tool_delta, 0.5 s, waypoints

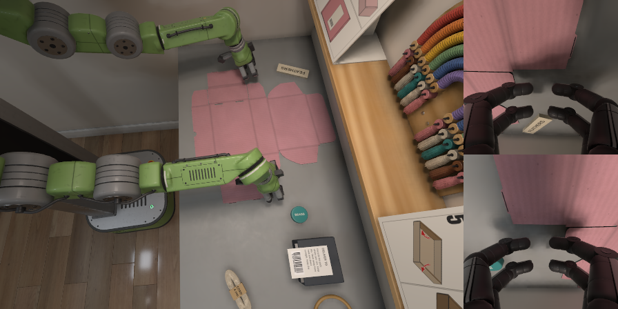R 125 773 181, 37 93 5, -14 1 99, 24, tips 18 -21 131, 18 19 131, -18 19 131, -18 -19 131. L 60 772 651, 37 93 5, -13 0 99, 23, tips 18 22 130, 18 -18 130, -18 -18 130, -18 18 130. Base. Camera 799, -2 94 35, 100 2 0

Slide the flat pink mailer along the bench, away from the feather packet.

R509500520500500500499t500501500i500500499m500501500r500499500 L511500522500500500499t500497501i500498501m500498501r500501501 B500500500
